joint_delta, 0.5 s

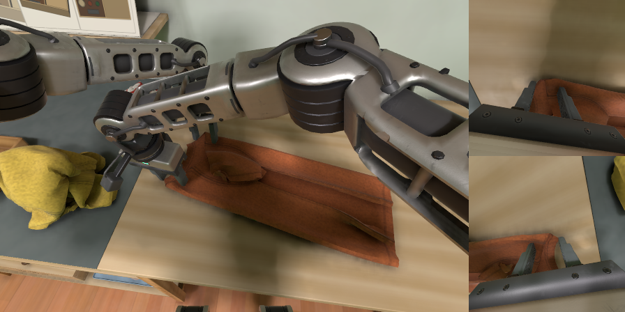R joints 87 -22 -114 60 -88 76 -78, 399 141 818, 10 -14 -98, 32 94 -10, 46. L joints 85 13 -109 58 -75 73 23, 528 77 817, -11 -7 -99, -32 -94 10, 43. Torso joints 393. Base. Head 0 52. Camera 115 0 1259, 62 0 -79, 0 -100 0

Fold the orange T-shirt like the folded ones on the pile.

R493500496494498496497500 L494496499492499498496503 B500500500 E500500
